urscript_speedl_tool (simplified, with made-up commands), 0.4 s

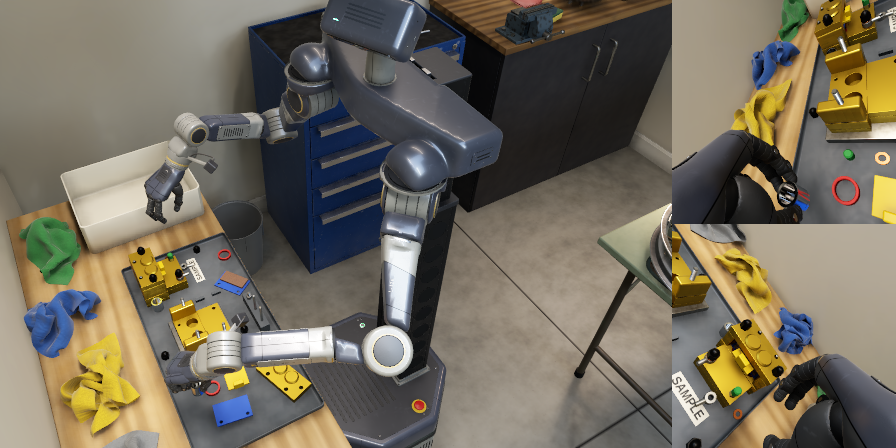R -437 1111 1156, -8 99 7, -66 0 -75, 33, tips 15 22 125, 24 71 125, 6 71 125, -10 40 66, -21 39 59. L -302 1177 689, 1 100 -1, 92 -1 -39, 18, tips 15 -28 124, 24 -62 125, 7 -61 125, -10 -40 59, -21 -40 53. Base. Camera 1272, 0 71 71, 100 0 0

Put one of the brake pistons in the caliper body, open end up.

right: speedl(in_tool([0.000, 0.000, 0.000, 0.00, 0.00, 0.00]), a=5)
right: rq_move(166)
right: set_thumb([0.000, 0.000, 0.000])
right: set_index([0.000, 0.000, 0.000])
right: set_middle([0.000, 0.000, 0.000])
right: set_ring([0.000, 0.000, 0.000])
right: set_little([0.000, 0.000, 0.000])
left: speedl(in_tool([0.196, -0.130, -0.113, -0.01, 0.00, -1.26]), a=5)
left: rq_move(247)
left: set_thumb([0.000, 0.000, 0.000])
left: set_index([0.000, 0.000, 0.000])
left: set_middle([0.000, 0.000, 0.000])
left: set_ring([0.000, -0.001, -0.002])
left: set_little([-0.001, -0.002, -0.003])
set_base([0.000, 0.000, 0.000])
